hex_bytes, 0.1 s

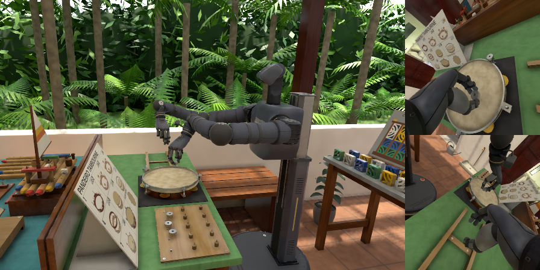R -202 453 1513, 0 100 0, 37 0 -93, 38, tips 15 20 124, 24 73 125, 6 73 125, -10 40 66, -22 39 59. L -116 479 1256, 0 100 -1, 67 1 74, 17, tips 14 -30 124, 24 -62 126, 6 -62 125, -10 -43 56, -22 -41 51. Base. Camera 581, 1 26 97, 100 -4 0

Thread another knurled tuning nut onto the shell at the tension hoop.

8008008008008008009A18008008008008008008008008008008008008008008008B18A88017F98067A8FB8800800800800800800800800800800800800800800800800800800
